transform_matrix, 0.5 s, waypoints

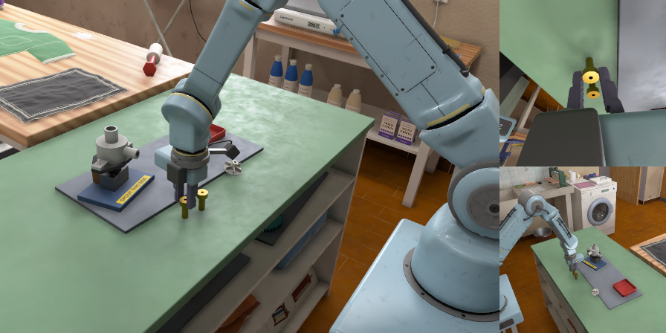R 537 69 47, 0 0 -100, 99 -13 0, 22. Base. Camera 72 658 586, 43 -74 -52, -84 -54 9
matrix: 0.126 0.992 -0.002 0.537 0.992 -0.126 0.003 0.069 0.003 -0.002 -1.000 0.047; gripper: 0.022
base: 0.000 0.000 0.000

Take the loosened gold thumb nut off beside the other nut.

matrix: 0.122 0.992 -0.001 0.538 0.992 -0.122 0.003 0.068 0.003 -0.001 -1.000 0.044; gripper: 0.032
